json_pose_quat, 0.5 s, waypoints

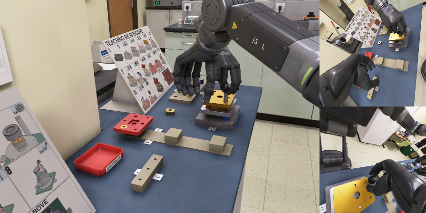R 398 41 131, 0 0 -100, -71 71 0, 30, tips 15 24 125, 23 69 125, 6 69 125, -10 40 66, -21 39 59. L 418 298 203, 0 0 -100, -71 70 0, 36, tips 15 -21 124, 21 -72 125, 4 -72 125, -13 -73 121, -27 -75 109. Base. Camera 264 906 439, 36 -84 -40, -92 -38 -2
{"right": {"position": [0.398, 0.041, 0.131], "rotation": [0.002, 0.383, -0.924, -0.002], "gripper": 0.030, "thumb": [0.015, 0.024, 0.125], "index": [0.023, 0.069, 0.125], "middle": [0.006, 0.069, 0.125], "ring": [-0.010, 0.040, 0.066], "little": [-0.021, 0.039, 0.059]}, "left": {"position": [0.418, 0.298, 0.203], "rotation": [0.001, -0.384, 0.923, -0.001], "gripper": 0.036, "thumb": [0.015, -0.021, 0.124], "index": [0.021, -0.072, 0.125], "middle": [0.004, -0.072, 0.125], "ring": [-0.013, -0.073, 0.121], "little": [-0.027, -0.075, 0.109]}, "base": [0.000, 0.000, 0.000]}

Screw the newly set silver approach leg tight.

{"right": {"position": [0.398, 0.041, 0.130], "rotation": [0.003, 0.374, -0.927, -0.001], "gripper": 0.020, "thumb": [0.015, 0.030, 0.125], "index": [0.023, 0.064, 0.125], "middle": [0.006, 0.064, 0.125], "little": [-0.021, 0.039, 0.060]}, "left": {"position": [0.419, 0.299, 0.203], "index": [0.021, -0.073, 0.125], "middle": [0.004, -0.073, 0.125], "ring": [-0.013, -0.072, 0.121]}}
